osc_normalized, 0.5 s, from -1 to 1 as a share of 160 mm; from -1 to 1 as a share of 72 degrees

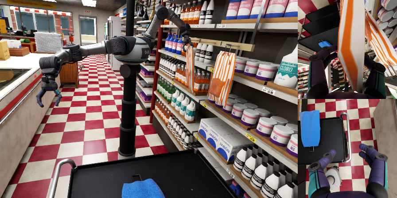R 43 -635 1263, 43 -43 -80, -71 -71 0, 40, tips 0 -26 96, 8 25 97, -8 25 97. L 318 274 1455, 40 -35 -85, 87 43 23, 32, tips 0 22 95, 8 -22 96, -8 -21 96. Camera 648 -1001 1560, -40 84 -37, 88 46 8

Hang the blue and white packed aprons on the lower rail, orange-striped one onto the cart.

[0.000, 0.000, 0.000, 0.000, 0.000, 0.000, 0.03, 0.000, 0.000, 0.000, 0.000, 0.000, 0.000, 0.000, 0.000, 0.000, 0.071, 0.459, 0.103, -0.044, 0.035, 0.218, 0.59, 0.000, 0.000, 0.000, 0.000, 0.000, 0.000, 0.000, 0.000, 0.000]
